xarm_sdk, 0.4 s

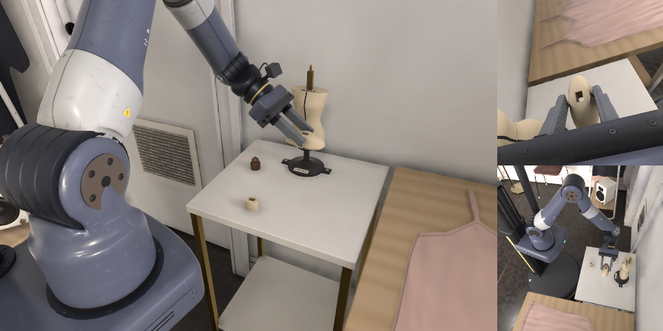R 524 -43 162, 15 -78 -61, -98 -19 0, 40. Base. Camera -46 -388 507, 63 57 -54, 64 -76 -5
arm.set_servo_cartesian([524.3, -43.1, 162.4, -179.9, -52.8, -79.0])
arm.set_gripper_position(308)
base.move(0.0, 0.0, 0.0)

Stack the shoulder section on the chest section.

arm.set_servo_cartesian([553.4, -24.9, 256.6, -180.0, -53.0, -79.0])
arm.set_gripper_position(291)
base.move(0.0, -0.1, 0.0)
